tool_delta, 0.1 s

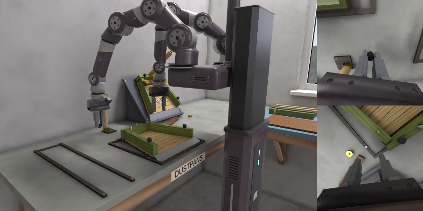R 1 262 1179, 0 100 0, -94 0 -35, 44. L -292 309 1053, -1 100 1, -82 -1 -57, 16. Base. Camera 388, 0 20 98, 100 0 0

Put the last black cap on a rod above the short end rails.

R483449488501501481500 L530462485501501500484 B500500500
